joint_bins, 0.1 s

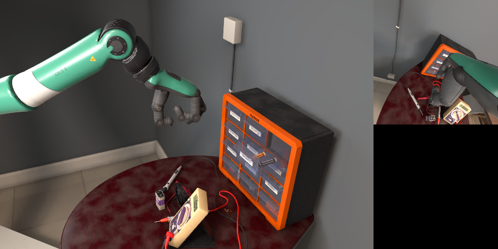R joints -25 17 100 3 -80 -5, 639 297 192, 2 1 -100, 87 50 2, 15, tips 24 32 133, 26 82 136, 9 54 93. Camera 926 -356 610, -33 80 -50, 93 38 0

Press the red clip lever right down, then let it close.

132 127 123 137 132 114 29 128 127 127 128 127 128 128 128 128
